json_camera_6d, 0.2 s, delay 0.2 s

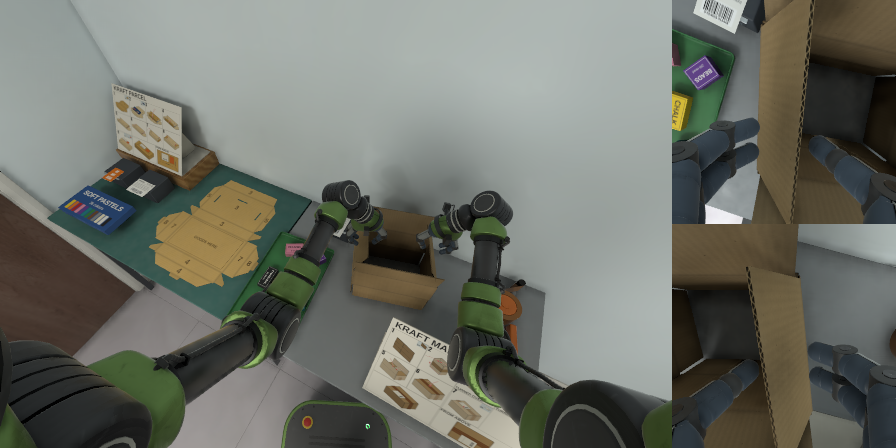R 300 70 900, -2 50 86, 99 13 -5, 40, tips 0 -29 146, 12 28 147, -12 28 147. L 92 49 915, 4 51 86, 99 8 -10, 40, tips 0 29 146, 12 -28 147, -12 -28 147. Base. Camera 1032, 0 -59 -81
{"right": {"position": [0.300, 0.070, 0.900], "rotation": [0.132, -0.856, 0.500, 0.991, 0.126, -0.047], "gripper": 0.040, "thumb": [0.000, -0.029, 0.146], "index": [0.012, 0.028, 0.147], "middle": [-0.012, 0.028, 0.147]}, "left": {"position": [0.092, 0.049, 0.915], "rotation": [0.121, -0.857, 0.500, 0.992, 0.084, -0.097], "gripper": 0.040, "thumb": [0.000, 0.029, 0.146], "index": [0.012, -0.028, 0.147], "middle": [-0.012, -0.028, 0.147]}, "base": [0.000, 0.000, 0.000]}

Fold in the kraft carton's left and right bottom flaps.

{"right": {"position": [0.294, 0.072, 0.899], "rotation": [0.134, -0.860, 0.493, 0.991, 0.114, -0.069], "gripper": 0.040, "thumb": [0.000, -0.029, 0.146], "index": [0.012, 0.028, 0.147], "middle": [-0.012, 0.028, 0.147]}, "left": {"position": [0.097, 0.047, 0.918], "rotation": [0.128, -0.862, 0.491, 0.992, 0.099, -0.084], "gripper": 0.041, "thumb": [0.000, 0.030, 0.146], "index": [0.012, -0.028, 0.147], "middle": [-0.012, -0.028, 0.147]}, "base": [0.000, 0.000, 0.000]}
